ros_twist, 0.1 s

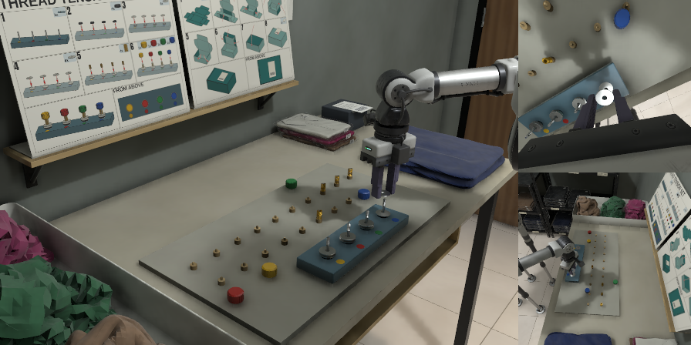R 583 -81 99, 1 0 -100, -14 -99 0, 31. Base. Camera -42 793 597, 70 -59 -40, -64 -77 0

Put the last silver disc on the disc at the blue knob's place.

twist: {linear: {x: -0.011, y: -0.010, z: -0.003}, angular: {x: 0.04, y: 0.00, z: 0.61}}
gripper: {position: 0.026}
cmd_vel: {linear: {x: 0.000, y: 0.000}, angular: {z: 0.00}}
